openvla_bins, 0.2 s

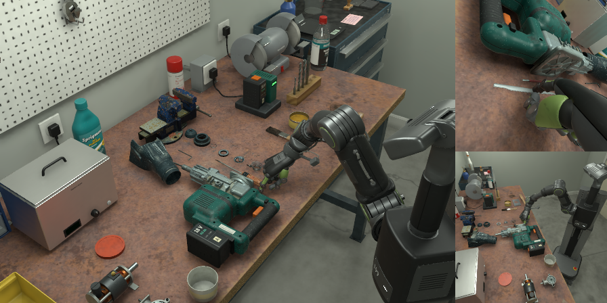R 159 116 1638, 11 78 61, -98 18 -5, 0, tips 33 70 88, 30 108 106, 6 46 63, -12 43 58, -26 42 54. Camera 1095, -2 -80 -60

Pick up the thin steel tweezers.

140 134 119 128 128 128 0 128 128 127 128 128 128 128 128 128 128 128 128 128 128 128
